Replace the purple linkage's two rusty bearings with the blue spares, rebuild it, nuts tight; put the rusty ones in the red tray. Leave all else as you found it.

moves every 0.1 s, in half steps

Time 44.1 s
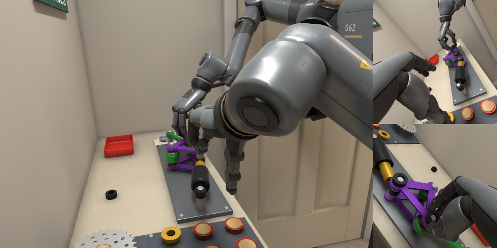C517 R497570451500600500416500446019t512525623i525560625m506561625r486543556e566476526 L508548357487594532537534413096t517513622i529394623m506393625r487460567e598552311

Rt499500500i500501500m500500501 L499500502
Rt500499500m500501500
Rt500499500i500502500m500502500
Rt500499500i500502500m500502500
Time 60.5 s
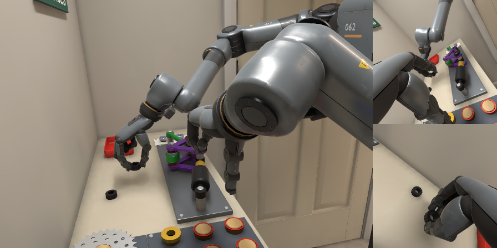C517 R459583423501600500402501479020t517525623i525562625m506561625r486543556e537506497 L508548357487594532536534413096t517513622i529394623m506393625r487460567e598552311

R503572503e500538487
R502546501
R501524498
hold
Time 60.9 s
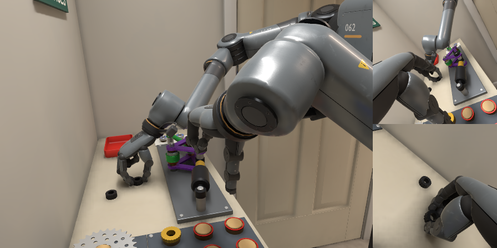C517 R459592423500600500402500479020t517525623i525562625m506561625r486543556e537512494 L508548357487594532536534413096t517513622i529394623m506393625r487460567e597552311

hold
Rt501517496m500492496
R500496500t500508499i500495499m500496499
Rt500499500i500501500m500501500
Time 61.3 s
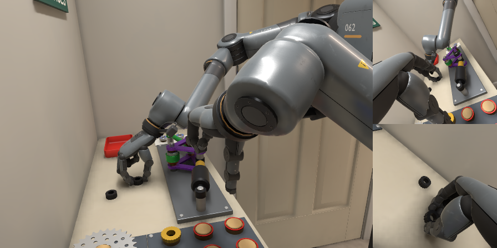C517 R459592423500600500402500479022t516524624i525562625m506561625r486543556e537512495 L508548358487594532536534413096t517513622i529394623m506393625r487460567e597552311

R500490500
R502470501t500499500i500502500m500502500
R502446501t500499500i500502500m500502500
R502422501t500497500i500504500m500504500
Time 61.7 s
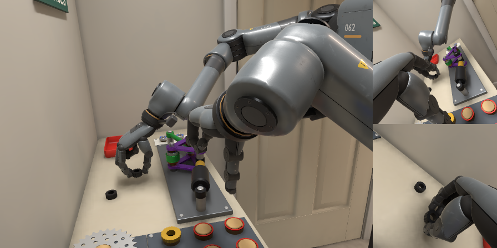C517 R459583423500600500402500479026t516522624i525565625m506564625r486543556e538509496 L508548358487594532536534413096t517513622i529394623m506393625r487460567e597552311

R500406500t500492499i501511499m500512499r500498504e503446518
R501418498t500493500i501511500m500512500r500497506e501452511
R513438500t500497500i501508500m500508500r500498507e506464515
R566454505501492498500t500501500i500503500r500500506e525468544 Le502500501
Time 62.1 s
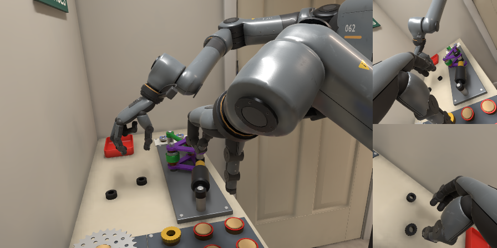C517 R462567423500600500402500478044t516515624i526576625m506576625r487540563e538499500 L508549357487594532536534413096t517513622i529394623m506393625r487460567e597552311

R621466511500486500500r500500504e546468572
R634482515500486500500
R620498513501486498500r500500501
R603504507501488498500r500500501
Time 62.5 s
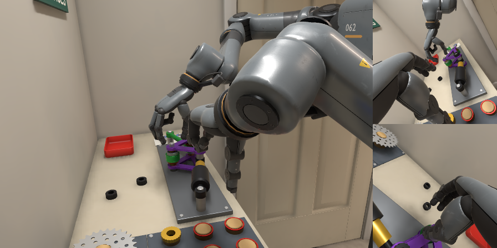C517 R489563426499600500405499468043t517517623i526576625m506576625r487540566e548495514 L508548358487594532536534413096t517513622i529394623m506393625r487460567e597552311

R591506505501490498500
R574506506501492498500
R555504506499494497500
R528502503499496497500
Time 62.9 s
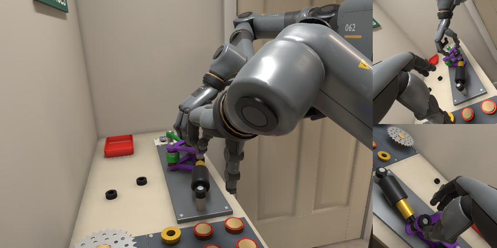C517 R504564427500600500407500463043t517517623i526576625m506576625r487540567e555494521 L508548358487594532536534413096t517513622i529394623m506393625r487460567e597552311

R508500501
hold
hold
R498514499e495500496
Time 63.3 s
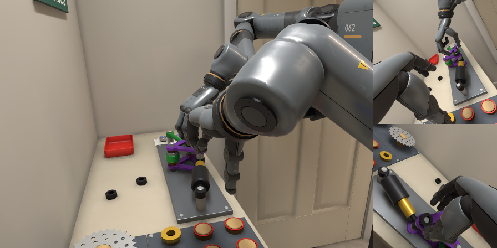C517 R504564427500600500407500462043t517517623i526576625m506576625r487540567e555494521 L508548358487594532536534413096t517513622i529394623m506393625r487460567e597552311

R498528499
R498528499
R501524498
R501514498
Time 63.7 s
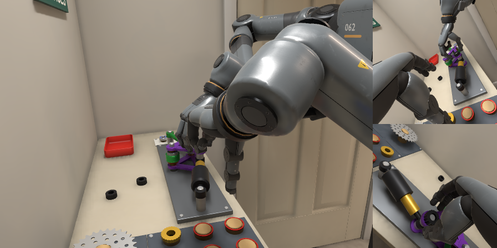C517 R503570427500600500407500462043t517517623i526576625m506576625r487540567e554497520 L508549358487594532536534413096t517513622i529394623m506393625r487460567e598552311

hold
hold
Rt500503500i500497500m500497500
Rt500505500i499495500m500495500
Ri499495500m500499500
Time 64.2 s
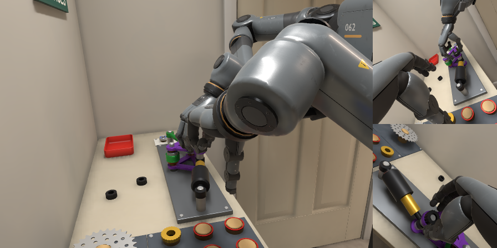C517 R503570427500600500407500462037t517520623i526573625m506574625r487540567e554497520 L508548358487594532536534413096t517513622i529394623m506393625r487460567e598552311

Rt500504500i499494500
Rt500504500i499494500
Ri499494500
Rt500499500i499494500
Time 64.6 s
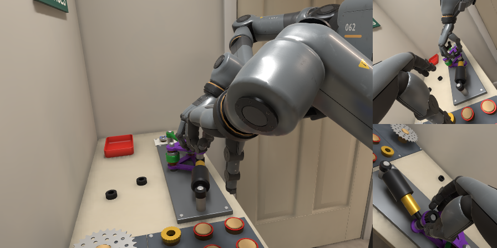C517 R504570427500600500407500462031t517523624i525566625m506575625r487540567e554497520 L508548358487594532536534413096t517513622i529394623m506393625r487460567e597552311

Ri499494500
Ri499494500
Rt501505499i500496499m500497499
Rt501515497i499493497m500492498r500500497
Rt502518496i499491496m500491497
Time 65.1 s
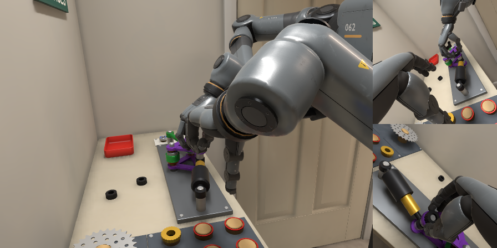C517 R503570427500600500407500462027t517524623i525562625m506572624r487540566e554497520 L508548358487594532536534413096t517513622i529394623m506393625r487460567e597552311

Rm500494498r500500497
Rt502518496i499488496m500495499r500500497
Rt502521494i499485495m500496499r500500497
Rt503525492i499483494m500495498r500500497
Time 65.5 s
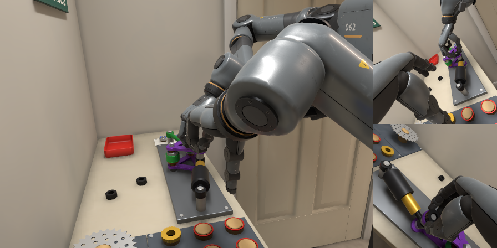C517 R504570427500600500407500462021t516526623i525562625m506564622r487540562e554497520 L508548358487594532536534413096t517513622i529394623m506393625r487460567e597552311

Rt503528490i498481493m500494498r500500497
Rt504532488i498480492m500492497
R497498501500498500500t505535486i498478491m500491497r500501497
R497498501500484500500m500491496
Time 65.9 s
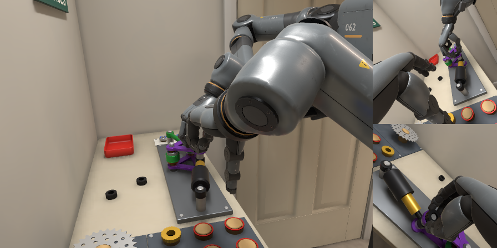C517 R504570427500600500408500462020t516527623i525562625m506564622r487541558e554497520 L508548358487594532536534413096t517513622i529394623m506393625r487460567e597552311

R497498501500470500500t505534486
R497498501499464502500r500501499
R498498499499464502500
R498500499502462501500
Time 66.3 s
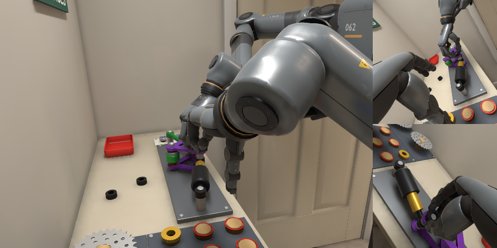C517 R504570427500600500419500441020t516527623i525562625m506564622r487542557e556494522 L508548358487594532536534413096t517513622i529394623m506393625r487460567e597552311

R498500499502462501500
R498500499500462500500
R498500499500462500500e499472497
R498500499500462500500
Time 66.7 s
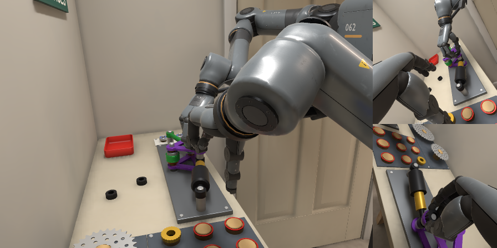C517 R504570427500600500439500420020t516527623i525562625m506564622r487542557e556490522 L508548358487594532536534413096t517513622i529394623m506393625r487460567e597552311

R498500499500466500500
R496498499500478500500
hold
hold
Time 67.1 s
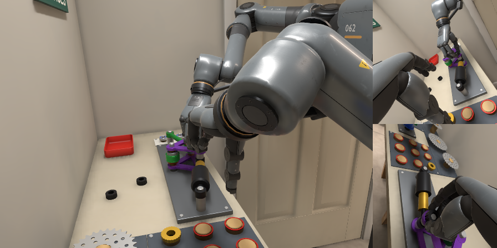C517 R504570427500600500453500412020t516527623i525562625m506564622r487542557e556486520 L508548358487594532536534413096t517513622i529394623m506393625r487460567e597552311

hold
R500500500500500500500
hold
hold
hold
R500500500
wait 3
Rt504525491i499484494m500493497
Rt501507498i500495498m500498499
Rt500499500i500501500m500501500
Rt500499500i500501500m500501500
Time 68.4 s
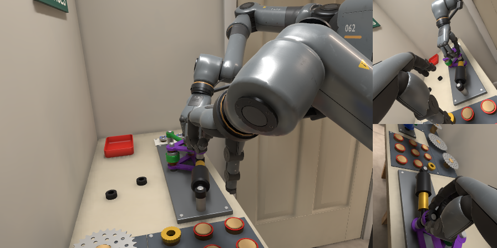C517 R504570427500600500453500412022t516526623i525564625m506565622r487542557e556486521 L508548358487594532536534413096t517513622i529394623m506393625r487460567e597552311

Rt500499500i500501500m500502500
Rt500498500i500502500m500502500
Rt500495500i501508500m500507501r500499502
Rt501492500i501513499m500511501r500499505
Rt501494501i501509500m500509502r500499505
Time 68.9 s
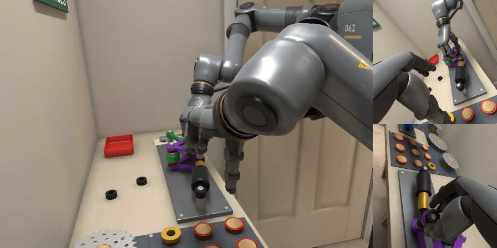C517 R504570427500600500453500412036t516520623i526572625m506572623r487541559e556486521 L508548358487594532536534413096t517513622i529394623m506393625r487460567e597552311

Rm500504501r500499506
R500500500500508500500m500500501r500499505
R500500500500534500500t500501500r500500504e510538514
R498500499500562500500r500500502e512568515
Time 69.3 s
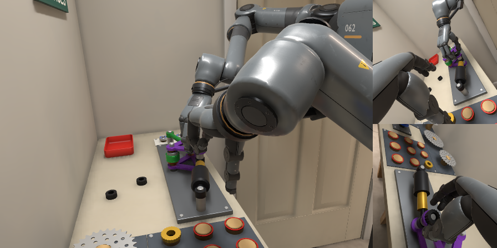C517 R504570427501600501444501417043t517517624i526577625m506576624r487540565e557490522 L508548357487594532536534413096t517513622i529394623m506393625r487460567e597552311

R488500498499580502500r500500501
R478498495499586502500
R470496501499564502500
R468500513
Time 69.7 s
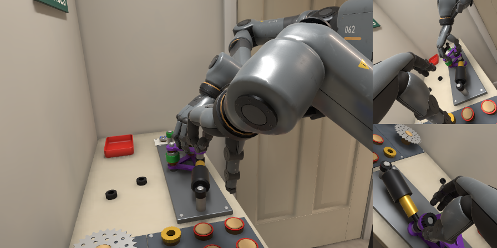C517 R500570427500600500408500460047t517513624i526577625m506576624r487540566e554501520 L508548358487594532536534413096t517513622i529394623m506393625r487460567e597553311

R465500511
R462500500500500500500t500509499
R471500480t501511499
R485500463t503511499
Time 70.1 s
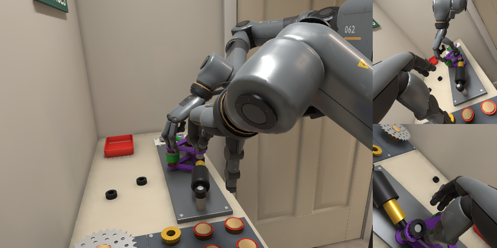C517 R494570427500600500407500463046t513513623i526577625m506576624r487540566e552502518 L508548358487594531536534413096t517513622i529394623m506393625r487460567e597553311

R506498458t505510499
R527498458t508506500
R537500477t507499501
R537502502t504495502
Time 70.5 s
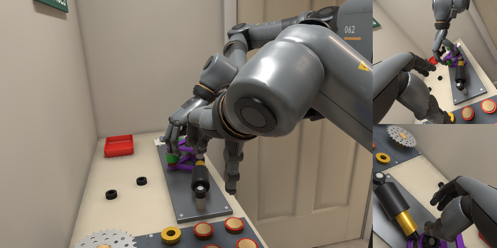C517 R497570420500600500407500462035t519525622i526577625m506576624r487540566e549504515 L508549357487594532537534414096t517513622i529394623m506393625r487460567e597553311

R524502523t500494501
R511502535t498492501e522484522
R493502540t495491501e522480522 L499500502
R476502541t493491501
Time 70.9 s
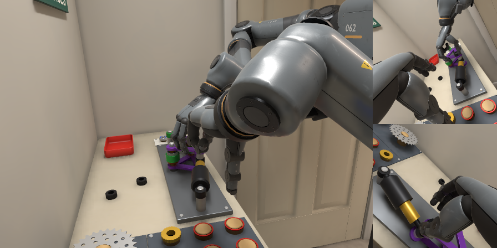C517 R501569424500600499407500462044t525516624i526577625m506576624r487540566e553502519 L508548357487594532537535414096t517513622i529394623m506393625r487460567e598552311

R465502530t492498500 L498500506
R458502507t491506499
R468500481t494509499
R485498461t498509499 L500502494
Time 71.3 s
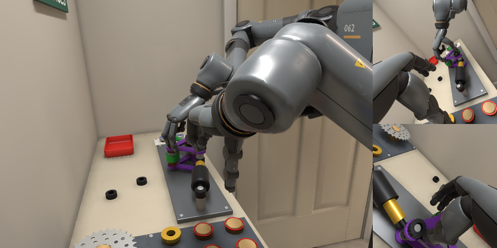C517 R494570428500600500407500463048t512512623i526577625m506576624r487540566e552501518 L507548359487594532536534413096t517513622i529394623m506393625r487460567e597552311

R506496458t502508500
R523498461t505506500
R535498472t508502501 L503498499
R541498490t508494502
